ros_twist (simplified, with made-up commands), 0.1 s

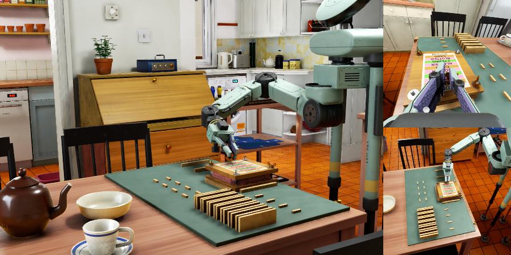R 591 91 852, -12 92 -37, 98 17 10, 8. Base. Camera 946 1600 1199, -14 -98 -16, -99 15 -2

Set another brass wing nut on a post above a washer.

twist: {linear: {x: 0.001, y: 0.000, z: -0.021}, angular: {x: 0.00, y: 0.00, z: 0.00}}
gripper: {position: 0.007}
cmd_vel: {linear: {x: 0.000, y: 0.000}, angular: {z: 0.00}}
